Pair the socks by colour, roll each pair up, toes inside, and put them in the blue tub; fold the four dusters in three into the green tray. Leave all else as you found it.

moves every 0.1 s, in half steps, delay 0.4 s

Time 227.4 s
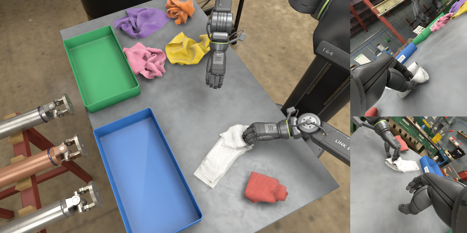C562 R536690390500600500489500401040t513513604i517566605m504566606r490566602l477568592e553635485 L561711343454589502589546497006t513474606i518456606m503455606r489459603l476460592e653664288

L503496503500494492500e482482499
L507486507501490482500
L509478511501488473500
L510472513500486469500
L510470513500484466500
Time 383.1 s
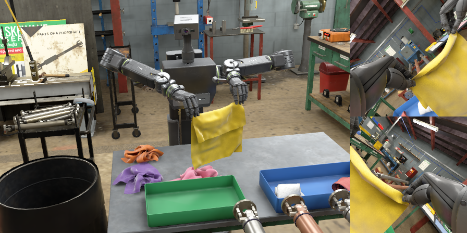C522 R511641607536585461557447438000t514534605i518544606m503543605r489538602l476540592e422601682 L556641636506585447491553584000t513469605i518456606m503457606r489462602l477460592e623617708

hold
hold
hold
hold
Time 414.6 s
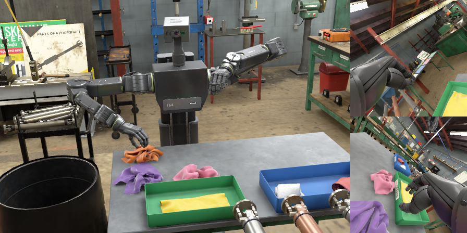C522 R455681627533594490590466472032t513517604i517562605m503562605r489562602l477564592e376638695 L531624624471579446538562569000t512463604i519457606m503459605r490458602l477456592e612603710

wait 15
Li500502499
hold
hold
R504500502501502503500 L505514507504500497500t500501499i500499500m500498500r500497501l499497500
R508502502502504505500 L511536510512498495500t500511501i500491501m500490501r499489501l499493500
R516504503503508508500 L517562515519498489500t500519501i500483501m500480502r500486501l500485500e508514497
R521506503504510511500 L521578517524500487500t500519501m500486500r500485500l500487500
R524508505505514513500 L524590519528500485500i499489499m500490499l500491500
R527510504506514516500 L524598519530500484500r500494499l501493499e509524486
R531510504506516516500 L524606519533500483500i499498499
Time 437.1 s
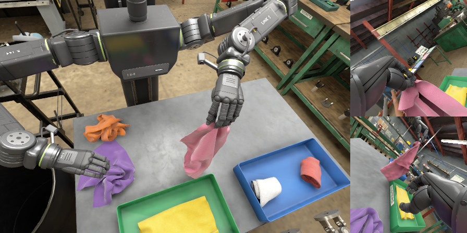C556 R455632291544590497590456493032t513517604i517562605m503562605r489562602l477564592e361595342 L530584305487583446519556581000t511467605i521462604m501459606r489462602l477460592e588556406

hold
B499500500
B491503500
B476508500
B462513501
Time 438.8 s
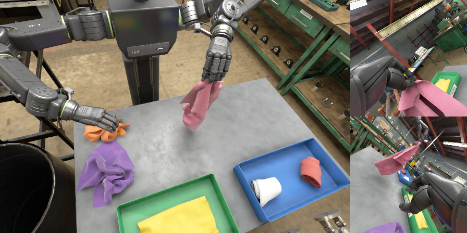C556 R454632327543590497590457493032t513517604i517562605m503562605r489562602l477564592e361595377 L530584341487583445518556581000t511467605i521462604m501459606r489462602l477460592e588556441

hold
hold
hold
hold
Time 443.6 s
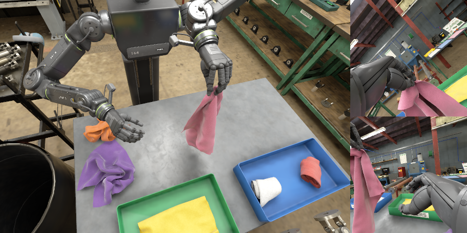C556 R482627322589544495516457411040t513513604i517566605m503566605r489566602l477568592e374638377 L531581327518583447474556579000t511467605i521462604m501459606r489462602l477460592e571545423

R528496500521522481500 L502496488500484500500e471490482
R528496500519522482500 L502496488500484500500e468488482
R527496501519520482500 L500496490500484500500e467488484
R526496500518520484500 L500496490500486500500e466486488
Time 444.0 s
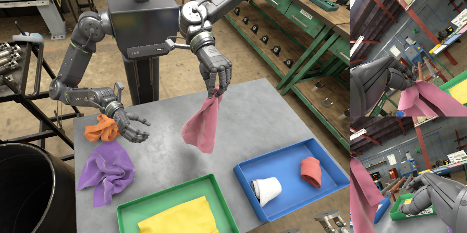C556 R487626321593534487498469405040t513513604i517566605m503566605r489566602l477568592e387653381 L531581324523583449466556575000t511467605i521462604m501459606r489462602l477460592e566544419

R524496502518520484500 L501494493498486499500e465486490
R523496500517518485500 L501496493500488500500
R523496500516516487500 L501494493500488500500
R522496502514516488500e558512508 L501496493500488500500e473494489
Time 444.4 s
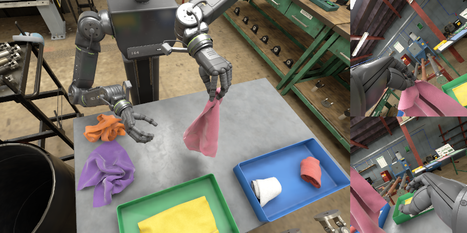C556 R492625320594526478483481403040t513513604i517566605m503566605r489566602l477568592e401663384 L532580322528583452459556572000t511467605i521462604m501459606r489462602l477460592e561542416

R520496501513516487500e547508505 L501496493498490499500
R514496501510512490500 L499498494498492499500e474492494
hold
L499498502
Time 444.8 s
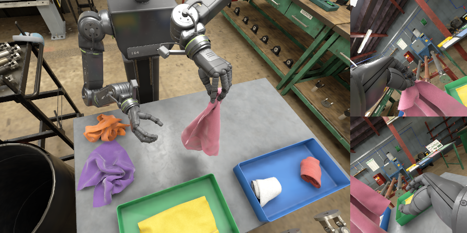C556 R496625320593520471471493404040t513513604i517566605m503566605r489566602l477568592e414667388 L532580320531583454453555569000t511467605i521462604m501459606r489462602l477460592e556540414

hold
hold
hold
hold
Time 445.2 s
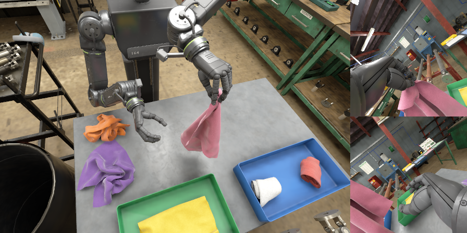C556 R498624320592518466465500406040t513513604i517566605m503566605r489566602l477568592e421669388 L532580319534583455451556566000t511467605i521462604m501459606r489462602l477460592e551539413

hold
R499500502
hold
hold
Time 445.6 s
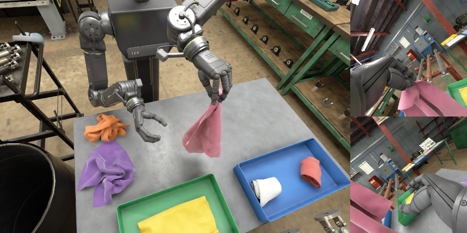C556 R498624320592518466465500406040t513513604i517566605m503566605r489566602l477568592e421669388 L532580319534583455450556566000t511467605i521462604m501459606r489462602l477460592e551539413

R499498502 L497498503
hold
hold
hold
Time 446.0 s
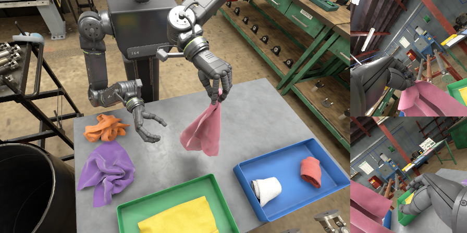C556 R498624319592518466465500406040t513513604i517566605m503566605r489566602l477568592e421669388 L532580319534583455450556566000t511467605i521462604m501459606r489462602l477460592e551539413

hold
hold
hold
hold
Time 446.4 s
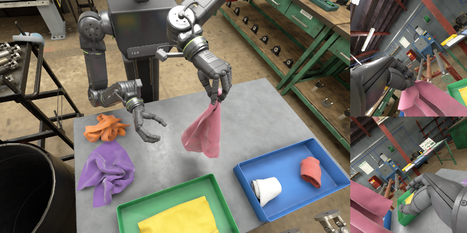C556 R498624319592518466465500406040t513513604i517566605m503566605r489566602l477568592e420669388 L532580319534583455450556566000t511467605i521462604m501459606r489462602l477460592e551538413

hold
hold
hold
hold
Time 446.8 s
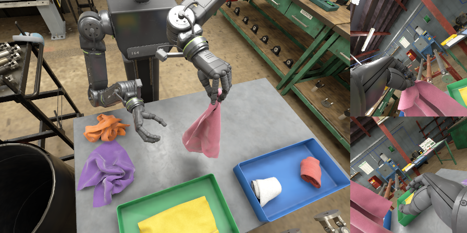C556 R498624319592518466465500406040t513513604i517566605m503566605r489566602l477568592e420669388 L532580319534583455450556566000t511467605i521462604m501459606r489462602l477460592e551538413

hold
hold
hold
hold
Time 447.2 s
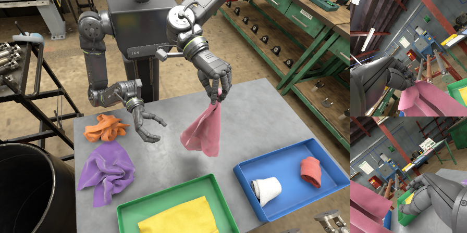C556 R498624319592518466465500406040t513513604i517566605m503566605r489566602l477568592e420669388 L532580319534583455450556566000t511467605i521462604m501459606r489462602l477460592e551538413

hold
hold
hold
hold
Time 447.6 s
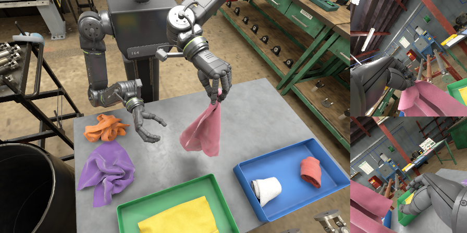C556 R498624319592518466465500406040t513513604i517566605m503566605r489566602l477568592e420669388 L532580319534583455450556566000t511467605i521462604m501459606r489462602l477460592e551538413

hold
hold
hold
hold
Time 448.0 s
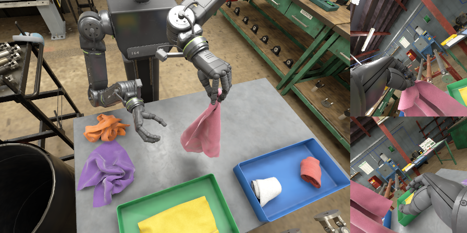C556 R498624319592518466465500406040t513513604i517566605m503566605r489566602l477568592e420669388 L532580319534583455450556566000t511467605i521462604m501459606r489462602l477460592e551538413

hold
hold
hold
hold
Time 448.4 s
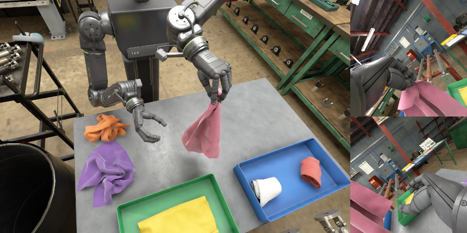C556 R498624319592518466465500406040t513513604i517566605m503566605r489566602l477568592e420669388 L532580319534583455450556566000t511467605i521462604m501459606r489462602l477460592e551538413

hold
hold
hold
hold
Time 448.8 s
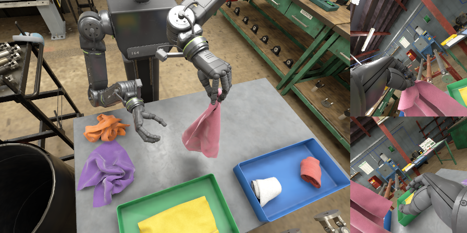C556 R498624319592518466465500406040t513513604i517566605m503566605r489566602l477568592e420669388 L532580319534583455450556566000t511467605i521462604m501459606r489462602l477460592e551538413

hold
hold
hold
hold
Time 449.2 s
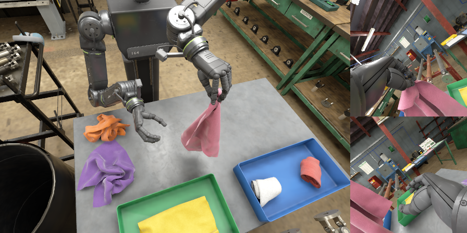C556 R498624319592518466465500406040t513513604i517566605m503566605r489566602l477568592e420669388 L532580319534583455450556566000t511467605i521462604m501459606r489462602l477460592e551538413

hold
hold
hold
R497498500499494502500 L500498503500504500500
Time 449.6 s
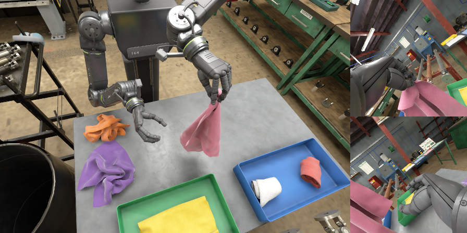C556 R498624319592518466465500406040t513513604i517566605m503566605r489566602l477568592e420669388 L532580319534583455450556566000t511467605i521462604m501459606r489462602l477460592e551538413

R494496498500488503500 L500498503500508500500
R491496495501482506500 L502498504500512500500
R492494494501478506500 L502500504500514500500
R495494493499476507500 L500500503500516500500
R495492493501474508500 L500498503500516500500
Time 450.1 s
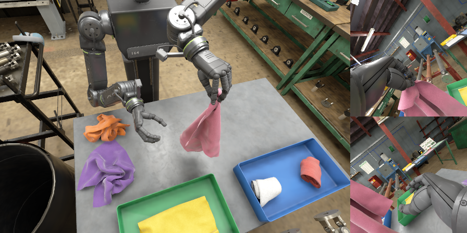C556 R498624319593518467467500406040t513513604i517566605m503566605r489566602l477568592e420668388 L532580319533583455451556567000t511467605i521462604m501459606r489462602l477460592e551539413

R496492492501472508500 L500498503500518500500
R498492490501472508500 L502498504500518503500
R499492489501470508500 L502498504499520502500
R500492490501468511500 L502498504500520500500
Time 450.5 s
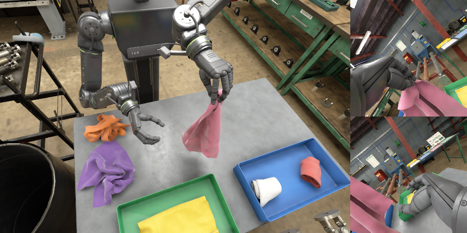C556 R497624318595522479479499402040t513513604i517566605m503566605r489566602l477568592e413665383 L532580319529583452457556571000t511467605i521462604m501459606r489462602l477460592e555539415

R502492488501468511500 L502498504500520500500
R503490490500468510500 L502498504500520500500e524506514
R507490488498468509500 L502500504499520502500
R512490489498468509500 L502498504500520500500
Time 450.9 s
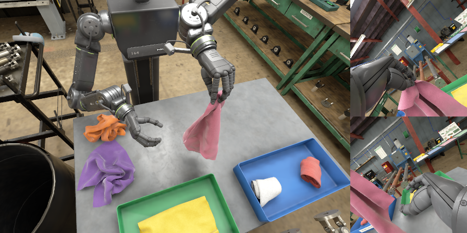C556 R497623317596527496496499400040t513513604i517566605m503566605r489566602l477568592e405658375 L532580319523583449465556575000t511467605i521462604m501459606r489462602l477460592e559540417

R519490489498468509500 L502498504500520500500
R523490490497470507500 L502498504500520500500
R525490492497472507500 L503500503500520500500
R526490493497472507500 L503498503500518500500
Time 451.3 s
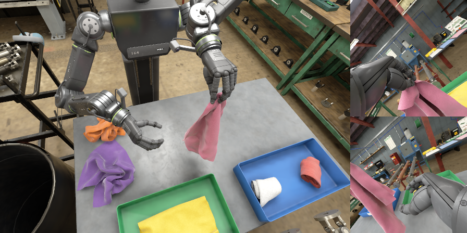C556 R498622315594532515516499401040t513513604i517566605m503566605r489566602l477568592e400650368 L532580319517583447474556579000t511467605i521462604m501459606r489462602l477460592e564541420

R529490493497474507500 L502498504499516502500
R529492493497476507500 L500498503499516502500
R528492494498480506500 L500498503500514500500
R524492496498482506500 L500498503500512500500
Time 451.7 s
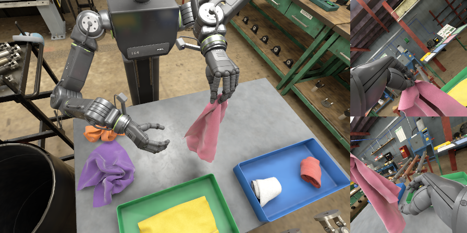C556 R502621314588537530533499406040t513513604i517566605m503566605r489566602l477568592e401643361 L532580319511583445484556581000t511467605i521462604m501459606r489462602l477460592e568544422

R516494500 L500498503500508500500
R507496501499494502500
hold
hold
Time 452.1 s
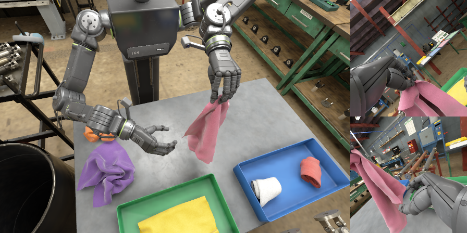C556 R506620312581541542546500411040t513513604i517566605m503566605r489566602l477568592e407639356 L532580319506583444491556582000t511467605i521462604m501459606r489462602l477460592e572546424

hold
hold
hold
hold
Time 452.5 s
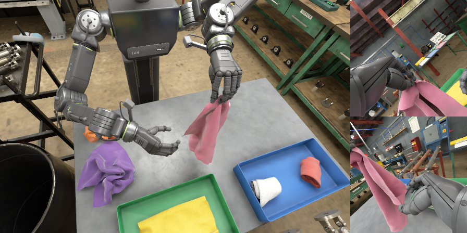C556 R508619312579542545550500413040t513513604i517566605m503566605r489566602l477568592e410638354 L532579319505583444493556583000t511467605i521462604m501459606r489462602l477460592e573546424

hold
hold
hold
hold
hold
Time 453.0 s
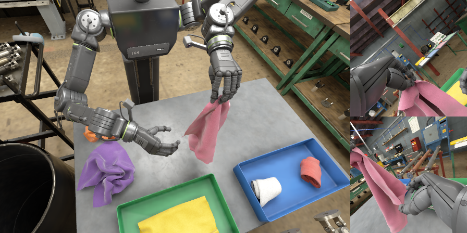C556 R508619312579542545550500413040t513513604i517566605m503566605r489566602l477568592e410638354 L532580319505583444493556583000t511467605i521462604m501459606r489462602l477460592e573546424

R509504508
R520508514
R532512521e514504498
R537514525
R540516527
R540516527
R537514525
R532512521
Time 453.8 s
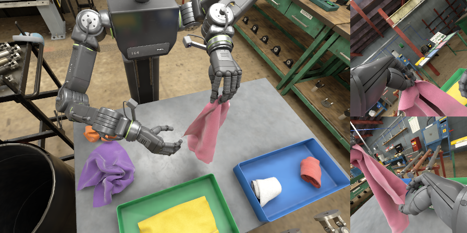C556 R511620314579542545550499413040t513513604i517566605m503566605r489566602l477568592e411638355 L532580319505583444493556583000t511467605i521462604m501459606r489462602l477460592e573546424

R520508514
hold
hold
hold
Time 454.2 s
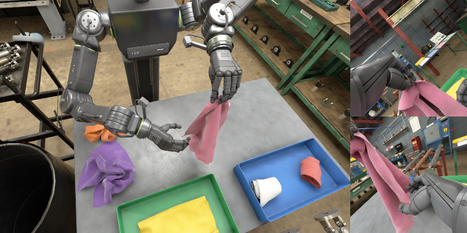C556 R517623318579542545550500413040t513513604i517566605m503566605r489566602l477568592e414640355 L532580319505583444493556583000t511467605i521462604m501459606r489462602l477460592e573546424

hold
Rt500505500i500495500m500495500r500495500l500496500
hold
Rm500495500r500495500
Rt500503500i500496500m500495500r500495500l500496500
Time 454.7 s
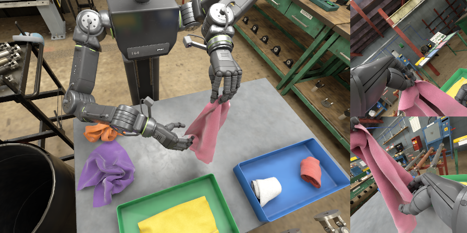C556 R520625319579542545550500413040t513513604i517566605m503566605r489566602l477568592e416641355 L532580319505583444493556583000t511467605i521462604m501459606r489462602l477460592e573546424

Rt500503500i500496500m500495500r500495500l500496500
Rt500503500i500496500m500495500r500495500l500496500
Rt500503500i500496500m500495500r500495500l500495500
Rt500503500i500496500m500495500r500495500l500495500
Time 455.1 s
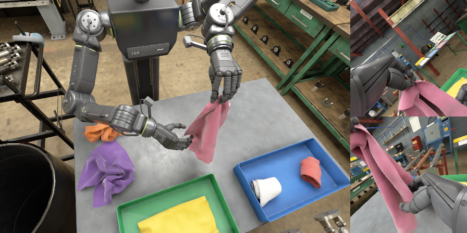C556 R520625319579542545550500413029t513518604i517560605m503560605r489560602l477563592e416641355 L532580319505583444493556583000t511467605i521462604m501459606r489462602l477460592e573546424

Rt500503500i500496500m500495500r500495500l500495500
Rt500504500i500496500m500495500r500495500l500494500
Rt500504500i500496500m500495500r500495500l500494500
Rt500504500i500495500m500495500r500495500l500494500
